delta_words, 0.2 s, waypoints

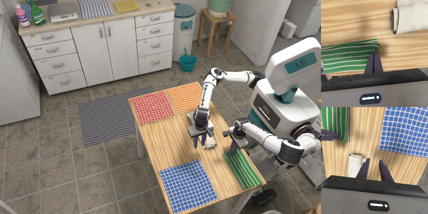R 228 1188 769, 5 100 -3, -94 4 -34, 36. L 436 1264 766, 1 100 -4, -33 4 94, 2. Base. Camera 2077, 0 75 66, 100 -1 0

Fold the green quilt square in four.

R right 0 L right 1 up 8 near 1 tipaway 0 close 2 B500500500
